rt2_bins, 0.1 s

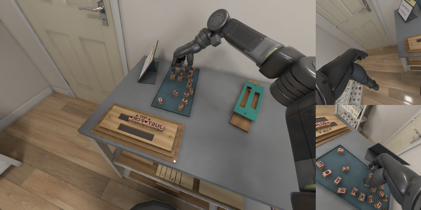R 655 -227 85, -7 3 -100, 38 93 0, 16, tips 15 25 125, 15 68 125, 7 43 74, -10 40 66, -22 39 60. L 385 333 276, 0 0 -100, -100 0 0, 96, tips 15 12 123, 21 -106 124, 4 -106 125, -13 -107 122, -28 -104 102. Base. Head -12 35. Camera 199 -17 406, 64 -17 -75, -20 -98 5

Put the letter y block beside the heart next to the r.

0 139 114 127 126 126 107 214 128 128 128 128 128 128 128 128 128 128 128 128 128 128 128 128 128 128 128 128 128 0 128 128 128 128 128 128 128 128 128 128 128 128 128 128 128 128 128 128 128 128
